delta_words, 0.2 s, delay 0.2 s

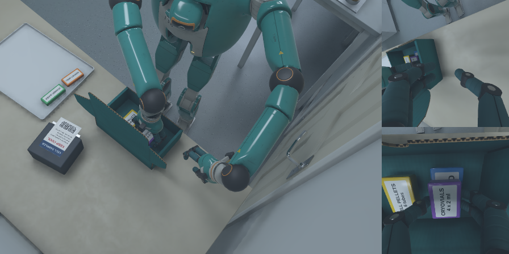R 34 1072 467, 0 100 -1, 80 0 -60, 46, tips 0 -32 145, 12 31 146, -12 31 146. L 177 1005 353, -31 84 44, 48 54 -69, 34, tips 0 26 146, 12 -25 146, -12 -25 147. Base. Camera 1963, 15 89 42, 99 -17 0

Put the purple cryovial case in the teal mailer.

R right 0 open 11t500493500i500507500m500507500 L right 0 close 1t500500500i500500501m500500500 B500500500
